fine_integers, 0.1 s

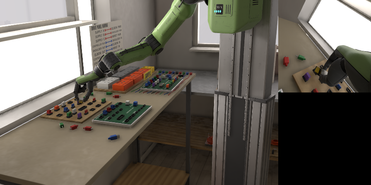R 477 -507 94, 16 -19 -97, 72 -64 25, 4, tips 15 33 124, 15 61 125, 6 44 63, -10 42 56. Base. Camera 1311 617 545, -70 -65 -30, -67 74 -4
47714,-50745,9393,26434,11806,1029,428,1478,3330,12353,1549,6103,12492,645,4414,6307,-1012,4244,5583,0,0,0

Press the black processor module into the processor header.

46993,-49106,10208,24291,14415,1380,0,1616,4731,11887,1768,4723,12038,644,4489,6257,-1009,4221,5594,4,-1,0
